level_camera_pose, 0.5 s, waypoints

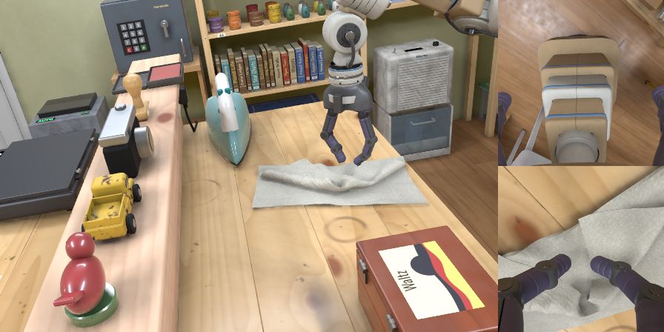R 135 437 804, -1 100 -6, 80 -3 -59, 17, tips 0 -17 146, 0 17 146. L 484 413 710, 0 100 0, -72 0 70, 126, tips 0 75 146, 0 -74 147. Camera 474, -6 47 88, 99 14 0
R534609451499600494580497441017t500500500i500500500 L621603427500600500428500570126t500500500i500500500

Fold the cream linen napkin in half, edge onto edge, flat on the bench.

R534614451499600494580497441022t500498500i500503500
